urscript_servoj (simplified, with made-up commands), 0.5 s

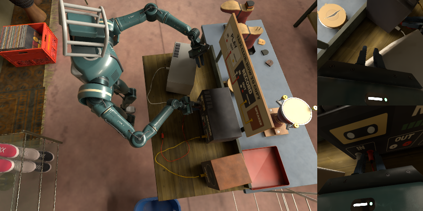R joints 69 43 -83 95 -154 50 66, 639 -178 72, 81 11 -58, 13 -99 -1, 25. L joints 98 26 -104 61 -60 50 -32, 667 92 163, 34 -53 -78, -84 -55 0, 20. Torso joints 449. Base. Camera 385 -591 1215, 0 35 -94, 100 1 0
right: servoj([1.2011, 0.7511, -1.4521, 1.6664, -2.6864, 0.8742, 1.1478])
right: rq_move(196)
left: servoj([1.7044, 0.4582, -1.8075, 1.0604, -1.0419, 0.8680, -0.5514])
left: rq_move(208)
set_torso([0.449])
set_base([0.000, 0.000, 0.0000])

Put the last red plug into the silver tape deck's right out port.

right: servoj([1.3129, 1.0751, -1.5625, 1.8426, -2.2520, 0.5304, 0.6403])
left: servoj([1.7035, 0.4588, -1.8077, 1.0606, -1.0430, 0.8657, -0.5527])
set_base([0.000, 0.000, 0.0005])
